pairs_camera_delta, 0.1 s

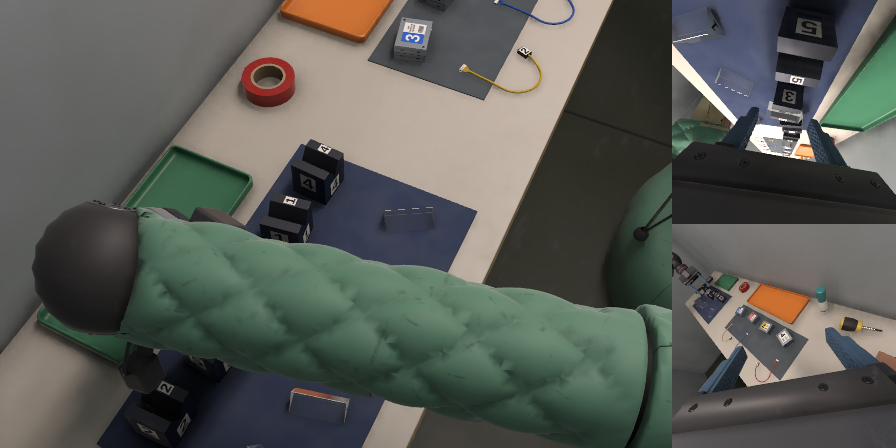R 309 -624 987, -71 67 24, -34 -62 70, 110. L -74 37 703, 38 4 92, -80 -49 35, 68. Camera 1491, -2 -56 -83

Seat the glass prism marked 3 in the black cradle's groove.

R: position x=+0 y=+0 z=+0 rotation rx=+0.0 ry=-0.1 rz=+0.0 | L: position x=-11 y=-8 z=-36 rotation rx=-0.1 ry=+0.0 rz=+0.0
